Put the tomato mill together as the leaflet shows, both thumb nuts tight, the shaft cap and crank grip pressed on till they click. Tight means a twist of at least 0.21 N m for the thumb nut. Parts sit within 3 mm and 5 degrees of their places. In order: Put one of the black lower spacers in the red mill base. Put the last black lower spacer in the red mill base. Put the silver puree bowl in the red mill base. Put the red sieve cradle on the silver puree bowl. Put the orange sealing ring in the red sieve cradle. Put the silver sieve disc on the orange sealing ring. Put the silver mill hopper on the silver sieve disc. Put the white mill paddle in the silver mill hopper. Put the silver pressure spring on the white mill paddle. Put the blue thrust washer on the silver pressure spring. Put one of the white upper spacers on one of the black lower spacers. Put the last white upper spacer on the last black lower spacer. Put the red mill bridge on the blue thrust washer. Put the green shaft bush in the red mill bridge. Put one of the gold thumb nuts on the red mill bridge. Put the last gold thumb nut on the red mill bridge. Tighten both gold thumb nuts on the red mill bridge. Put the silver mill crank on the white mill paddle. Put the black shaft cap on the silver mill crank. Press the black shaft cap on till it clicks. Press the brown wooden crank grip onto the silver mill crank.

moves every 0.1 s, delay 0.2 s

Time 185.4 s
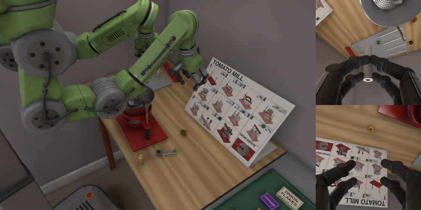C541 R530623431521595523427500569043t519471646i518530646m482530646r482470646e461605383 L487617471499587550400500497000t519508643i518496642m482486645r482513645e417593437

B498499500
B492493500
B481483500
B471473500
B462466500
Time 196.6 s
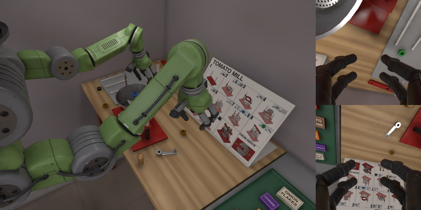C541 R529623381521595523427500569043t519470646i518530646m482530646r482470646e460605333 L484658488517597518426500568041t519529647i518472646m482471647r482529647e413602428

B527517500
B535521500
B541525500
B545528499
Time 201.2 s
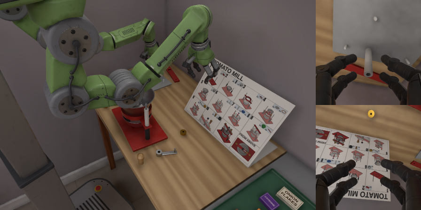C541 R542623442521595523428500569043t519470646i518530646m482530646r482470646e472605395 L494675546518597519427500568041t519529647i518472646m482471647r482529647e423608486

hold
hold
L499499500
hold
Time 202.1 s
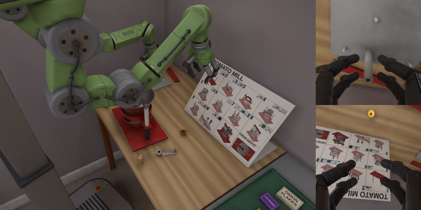C541 R542623442521595523428500569043t519470646i518530646m482530646r482470646e472605395 L494677546518597519427500568027t519521647i518478646m482478647r482522647e423609486

Lt500493498i500510497m500511496r500489496
Lt500489495i500516493m500517492r500483492
Lt500486494i500519491m500521490r500479490
Li500513494m500520491
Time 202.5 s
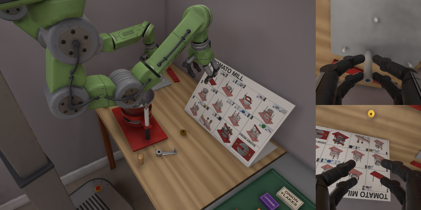C541 R542623442521595523428500569043t519470646i518530646m482530646r482470646e472605395 L494677546518597519427500568007t519512645i518489645m482486646r482514646e423609486

Lt500494497i500509496r500480491
hold
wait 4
L499483499
L499468497500501500500
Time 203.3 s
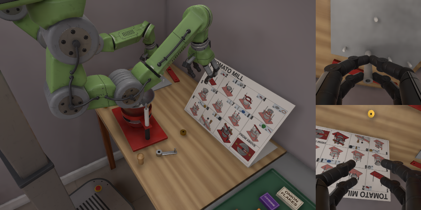C541 R542623442521595523428500569043t519470646i518530646m482530646r482470646e472605395 L494677546518597519427500568000t519507643i518495642m482486646r482513646e423609486

L499464491500506500500
L499469484500512500500
L500473478500516500500
L501477475500518500500
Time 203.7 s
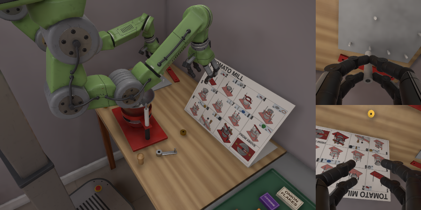C541 R542623442521595523428500569043t519470646i518530646m482530646r482470646e472605395 L494665544519596518431500573000t519507643i518495642m482486646r482513646e422608485

L502479474499519500500
L501479475499519501500
L501479475500520501500
L501479474500520500500
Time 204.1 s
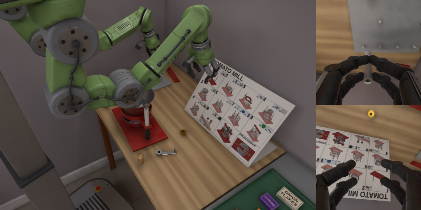C541 R542623442521595523428500569043t519470646i518530646m482530646r482470646e472605395 L495656534524596513452500588000t519507643i518495642m482486646r482513646e419609481

L501479474499519500500
L501479474499519500500
L501479474499519500500
L501479474500519501500
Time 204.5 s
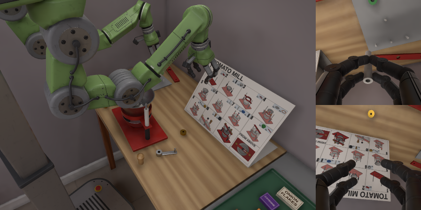C541 R542623442521595523428500569043t519470646i518530646m482530646r482470646e473605395 L496647523526596506478500598000t519507643i518495642m482486646r482513646e418608477

L501479475500519501500
L501479475499519500500
L501479475499519500500
L501479475499519500500
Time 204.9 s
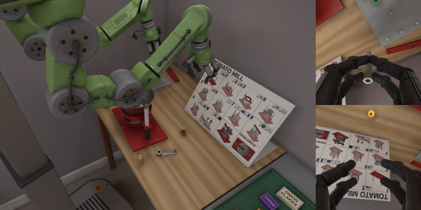C541 R542623442521595523428500569043t519470646i518530646m482530646r482470646e473605395 L497638512526596499506499600000t519507643i518495642m482486646r482513646e419605475

L501479475500519500500
L501479475500519500500
L501479475500519500500
L501479475499519500500
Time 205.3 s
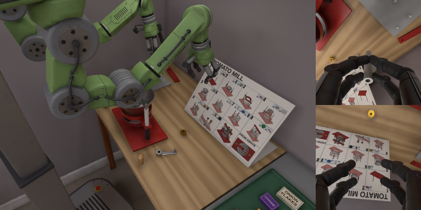C541 R542623442521595523428500569043t519470646i518530646m482530646r482470646e473605395 L498630502525596492534499594000t519507643i518495642m482486646r482513646e420600473

L501479476499518500500
L501480477500517500500
L500483481500515500500
L500487485499512500500
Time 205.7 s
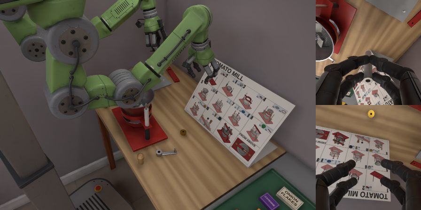C541 R542623442521595523428500569043t519470646i518530646m482530646r482470646e473605395 L499621491522596485558500582000t519507643i518495642m482486646r482513646e422594470

L499492492
L499497497500502500500
hold
L498499500
